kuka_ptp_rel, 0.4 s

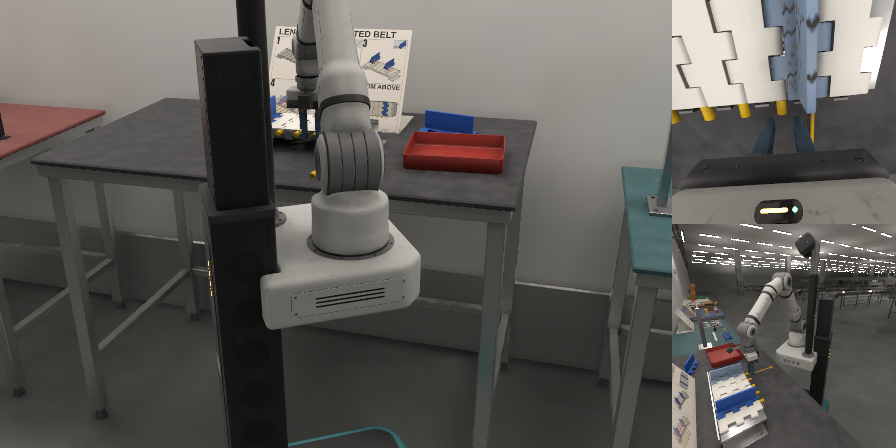R joints -84 31 100 0 50 27, 122 538 61, 0 -1 -100, 83 -56 1, 26. Torso joints 461. Base. Camera -295 -1187 585, 24 88 -40, 96 -27 -2

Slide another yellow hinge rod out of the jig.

PTP_REL {A1 0.65, A2 1.35, A3 -2.18, A4 0.20, A5 0.49, A6 -0.79}
